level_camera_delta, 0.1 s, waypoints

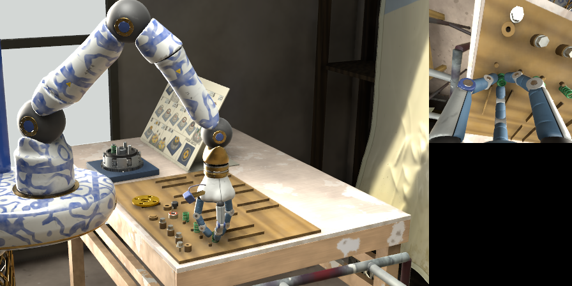R 8 672 1497, 0 100 0, -26 0 97, 16, tips 0 -14 147, 15 8 147, -15 9 147. Base. Camera 708, 0 29 96, 100 -1 0

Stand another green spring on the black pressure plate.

R500499500500500499484t500504500i497498500m503498500 B500500500
